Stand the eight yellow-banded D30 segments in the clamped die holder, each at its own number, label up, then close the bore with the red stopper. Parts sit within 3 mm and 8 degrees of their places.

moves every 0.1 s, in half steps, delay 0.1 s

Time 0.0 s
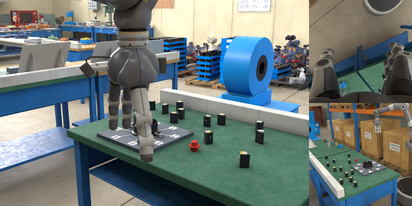C516 R488564412500600500473500596153t500408676i530590678m500590678r470590678e395478439

hold
Ri500503499r500503499
Ri500513494r500513494
Ri500520490r500520490
Ri500527483r500527483
Ri500521485r500521485
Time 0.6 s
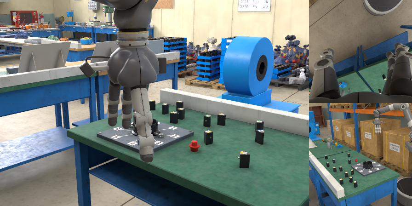C516 R488564412500600500473500596153t500407676i530611668m500590678r470611668e395478439

Ri500513490r500513490
Ri500507494r500507494
hold
Ri500501499r500501499
R500496500
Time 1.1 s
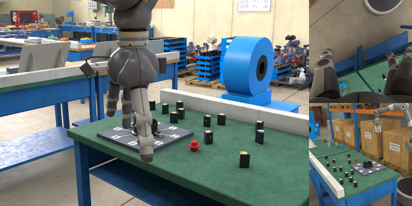C516 R488564412500600500473500596153t500407676i530625657m500590678r470625657e395478439

R500488500e500488500
R500476500e500474500
R500464500e500462500
R500456500e500458500
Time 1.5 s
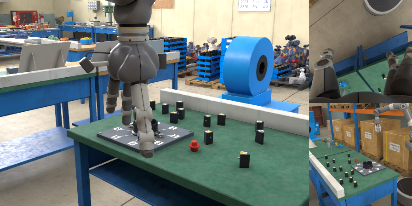C516 R488560412500600500473500596153t500407676i530625657m500590678r470625657e395474439

R500446500e499456501
R500448500e499458501
R500456500e500460500
R500464500e500460500
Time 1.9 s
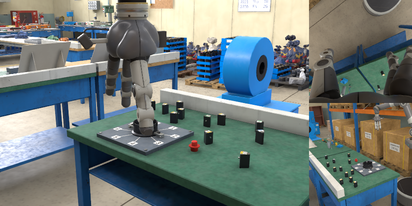C516 R488548412500600500473500596153t500407676i530625657m500590678r470625657e395464439

R500462500e500460500
R500460500e500460500
R500458500e500460500
R500460500e500460500
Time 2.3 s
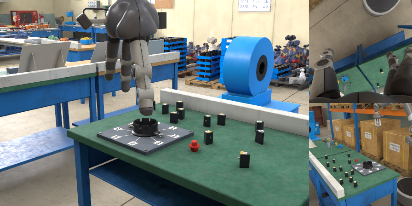C516 R488540412500600500473500596153t500407676i530625657m500590678r470625657e395455439

R500460500e500460500
R500462500e500460500
R499462499e500460500
R499460499e500460500
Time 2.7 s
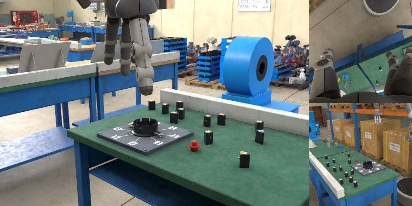C516 R488531412500600500473500596153t500407676i530625657m500590678r470625657e395446439

R500458500e500460500
R500462500e500460500
R500472500e501460499
R500482500e501470499
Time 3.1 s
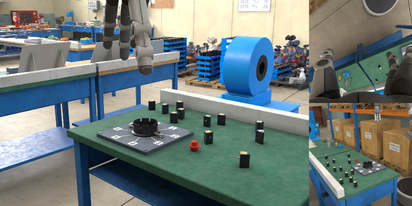C516 R488522412500600500473500596153t500407676i530625657m500590678r470625657e395437439

hold
hold
hold
hold
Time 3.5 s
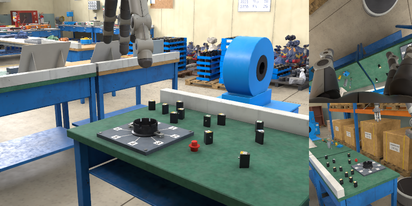C516 R488521412500600500473500596153t500407676i530625657m500590678r470625657e395436439

hold
B501500501
B506500505
B515500513
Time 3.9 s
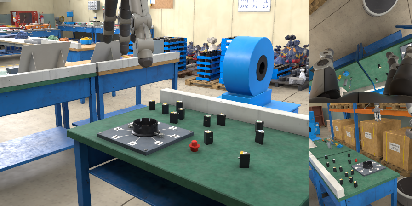C516 R489521413500600500472500596153t500407676i530625657m500590678r470625657e396436440

B526501522
R506502506 B535501530
B543501535
B550502542
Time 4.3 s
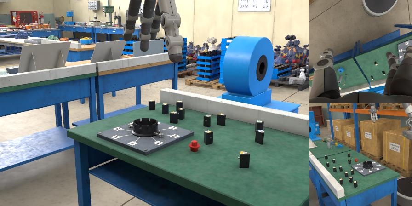C516 R506521430500600500464500593153t500407676i530625657m500590678r470625657e410436448

B556503549
B561503551
R500500503 B565503553
B567503556
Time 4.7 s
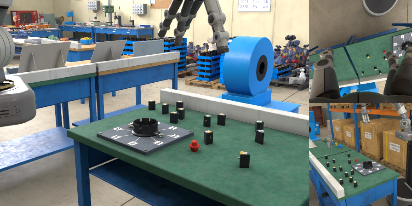C516 R531521465500600500450500587153t500407676i530625657m500590678r470625657e434436468

B567504557
B566504556
B564503552
B561503549
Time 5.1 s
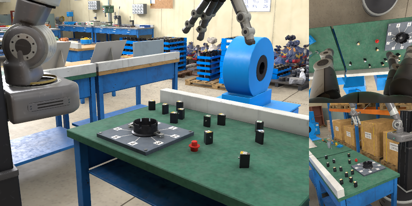C516 R555521512500600500434500576153t500407676i530625657m500590678r470625657e456436493

B556503547
B549502541
B542502534
B533501528
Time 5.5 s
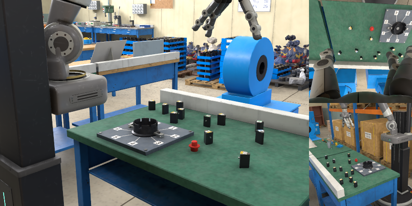C516 R564521542500600500426500568153t500407676i530625657m500590678r470625657e471436515

B524501520
R498498496 B515501512
R500498494
hold
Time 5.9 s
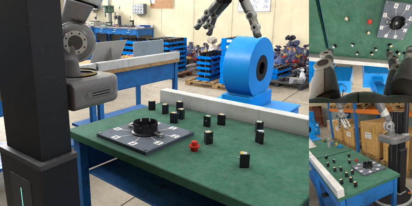C516 R568521552500600500424500565153t500407676i530625657m500590678r470625657e475436522

hold
hold
hold
hold
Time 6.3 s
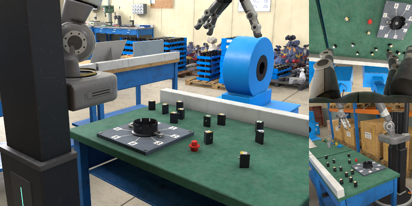C516 R567521552500600500424500565153t500407676i530625657m500590678r470625657e475436522

hold
hold
Rt500501500m500499500 B500500500
R499502504500506500500t500509500m500491500
R493506513500514500500t500512500m500488500
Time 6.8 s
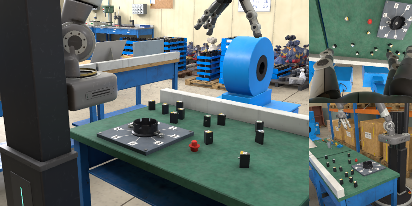C516 R567521552500600500424500565153t500408676i530625657m500589678r470625657e475436522

R485518530500534500500t500511499m500489499
R477530547501554501500t500509499m500490499
R470538560501564501500t500507500m500489500
R468542563500570500500t500506500m500488500
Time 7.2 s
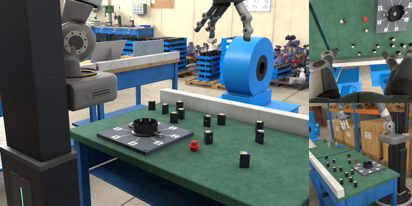C516 R563526560499600501448499585127t500422676i530625657m500573678r470625657e474436525

R466544565501574499500t500507500m500488500
R468544563503574500500t500507500m500488500
R469544564503572500500t500508499m500488500
R469544564503572500500t500508499m500488500
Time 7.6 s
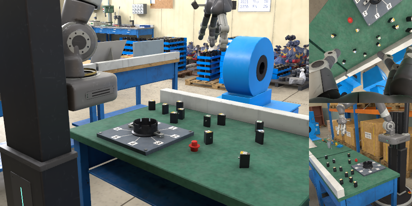C516 R555537576500600501509499600102t500431676i530625657m500556678r470625657e473437531

R468544566503574500500t500509500m500488500
R466544565503574497500t500509500m500488500
R466546565501572499500t500510500m500495500
R468544566501572499500t500510500m500495500
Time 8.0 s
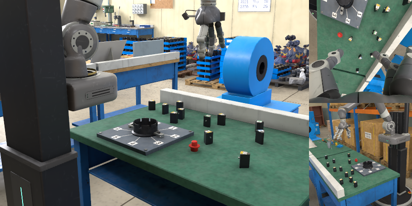C516 R549546589501600502556498583081t500440676i530625657m500544678r470625657e472438538

R468544566503574497500t500510500m500496500
R466546565503574497500t500511500
R465546566501576499500t500512500
R468546569501576499500t500508499i500497502m500486497r500497502
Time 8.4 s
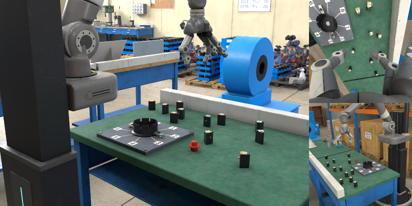C516 R542556603504600501592496540065t500452676i530625657m500540678r470625657e472442548

R466548570501578499500t500504500i500499500m500499500r500499500
R465548572500580497500t500502500i500501499m500503501r500501499
R462550575501582496500
R462552577501584496500
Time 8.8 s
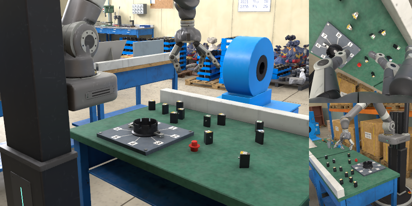C516 R534567619505600498598495479057t500458676i530624657m500537678r470624657e469449563

R464552576500584497500m500501500
R465552574501584499500
R462552575501584499500
R462550575499584499500
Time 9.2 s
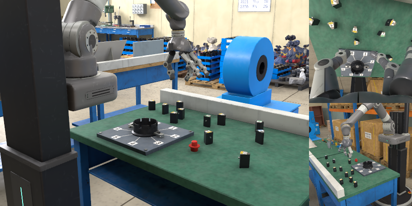C516 R526579635504600495565494424058t500458676i530625657m500539678r470625657e464460580

R464552576499584499500
R465554574500584497500
R465552574500584497500
R465550572500582500500
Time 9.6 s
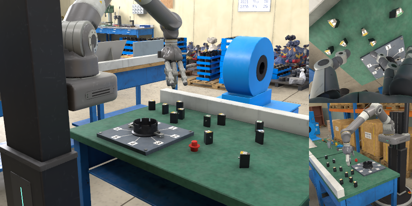C516 R518590652500600491505491400058t500458676i530625657m500539678r470625657e459477594

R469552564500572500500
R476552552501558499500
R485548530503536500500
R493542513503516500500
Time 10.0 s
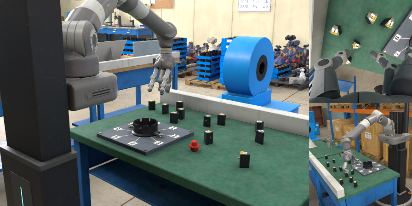C516 R511602665496600491456491411058t500458676i530625657m500539678r470625657e457492602

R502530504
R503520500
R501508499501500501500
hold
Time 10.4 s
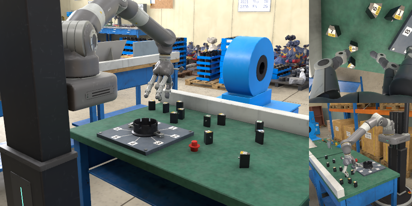C516 R511608666496600492452491412058t500458676i530625657m500539678r470625657e458495603

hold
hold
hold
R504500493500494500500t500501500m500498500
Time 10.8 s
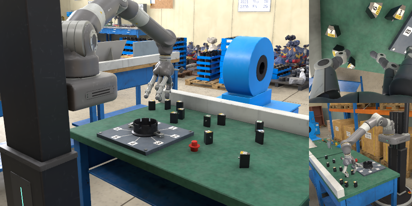C516 R511608666495600492452491413058t500458676i530625657m500539678r470625657e458495603

R508500480500482500500t500505500m500495500
R519498451500458500500m500495500
R531498424500432500500t500505500m500494500
R540498400500412500500t500505500
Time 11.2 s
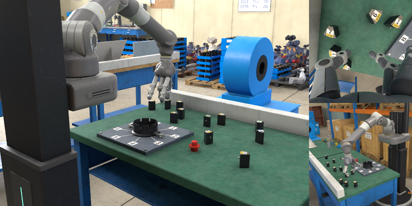C516 R515608656498600491482491402048t500462676i530625657m500534678r470625657e460488599

R544498387500400500500t500506499i500498502m500491498r500498502
R545498380499394499500t500503500i500500501m500499500r500500501e547422439
R545500380499392499500t500501500
R546498381497394500500
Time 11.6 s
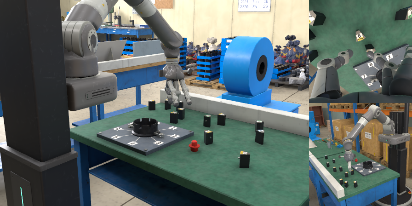C516 R524608634505600493549491413040t500467675i530625657m500529678r470625657e469471586

R546498381497396500500
R544498387499400501500i500501499m500501500r500501499
R541500393499406501500
R540500400500412500500
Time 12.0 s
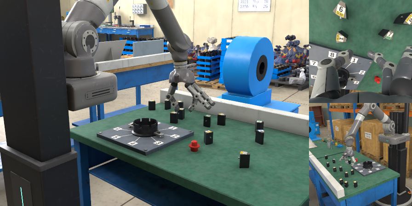C516 R535608606509600498598491483042t500466676i530623658m500531678r470623658e483460568

R536500407500418500500
R536498410499422501500i500502498
R535500414499426501500
R533500416500428500500
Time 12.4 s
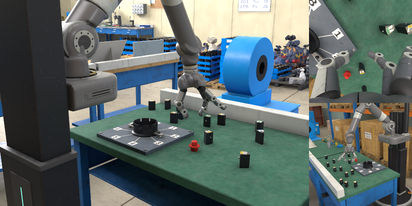C516 R542608588509600503592491537042t500466676i530623658m500531678r470623658e495456549

R533500416500428500500
R535500417499428501500
R532500417499428501500
R535500417500426500500
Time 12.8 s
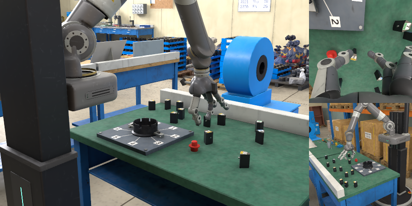C516 R550608570506600507558491581042t500466676i530623659m500531678r470623658e504456528

R535500414500424500500
R536500413499422501500
R536500413499424501500
R535500414500424500500
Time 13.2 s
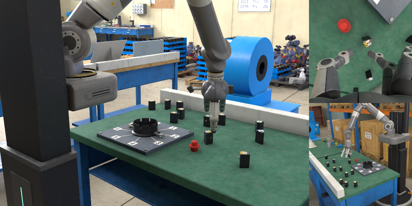C516 R557607551501600508503492600042t500466676i530623659m500531678r470623658e510460507

R535500414500424500500
R535502414500424500500e510538408
R535502414499422501500e509550395
R536500413499422501500e503556395
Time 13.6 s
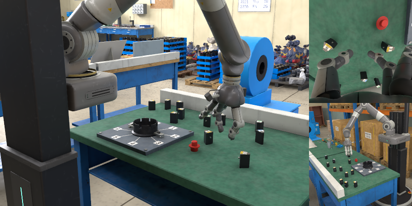C516 R565608532496600507447491584042t500466676i530623659m500531678r470623658e512469485

R536500416500424500500e499548419
R533502421500430500500e498538441
R523502444499450499500e498526462
R511500471499472499500
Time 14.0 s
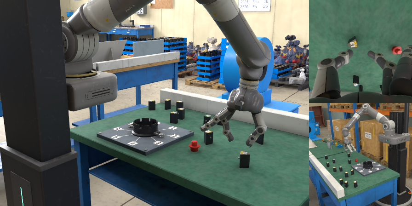C516 R572607514492600504411491544042t500466676i530623659m500531678r470623658e512477470

R503500491
hold
R500502500500500500500
R500500500
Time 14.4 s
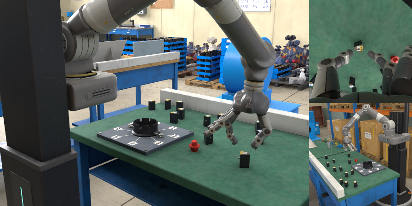C516 R573608512492600503407492536042t500466676i530623659m500531678r470623658e511478470

hold
hold
hold
hold
R503510500
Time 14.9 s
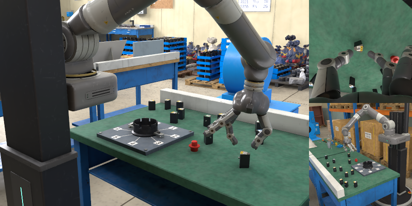C516 R573608512492600503407492536042t500466676i530623659m500531678r470623658e511478470

R504524498t500502500i500502498m500498500
R503538500t500503500i500501499m500495499r500501499
R501542499t500502500i500502498m500498500
R500532500t500503500i500502498m500494499r500501499
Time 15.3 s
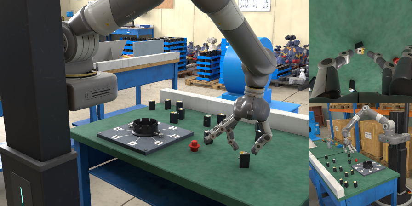C516 R574615511492600503407491536037t500469676i530622660m500528678r470623659e514483470

R500516500t500500501i500504496m500501500r500503497
R500506500r500503497
Rt500499500
hold
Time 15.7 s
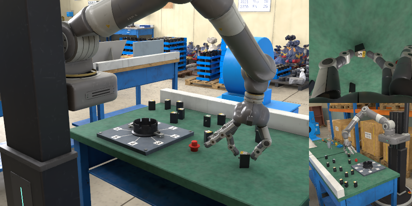C516 R574617512492600503407492536037t500469676i530622660m500529678r470622659e515484470

hold
Rt500505500i500503497m500496500r500503497
hold
Rt500505500m500496500
Rt500499500m500496500r500503497
Rt500502499m500498499
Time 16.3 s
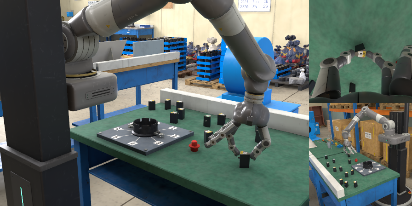C516 R574617512492600503407492536030t500472676i530621660m500526678r470621660e515484470

Rt500507498i500501499m500492497r500501499
Rt500512496i500497502m500486495r500497502
Rt500512496i500494505m500484495r500493505
R499498501i500493505r500493505
R499490501t500511497i500495503r500496503
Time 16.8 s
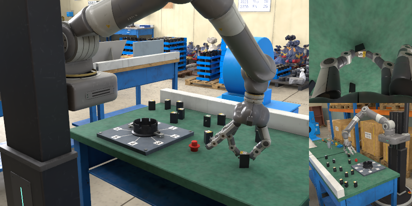C516 R574617512492600503407492536027t500474675i530614666m500524677r470611668e515484470

R499476501i500496503
R493448504i500493504r500501499
R483422515499496501500
R458416535499488501500i500497502e463440507
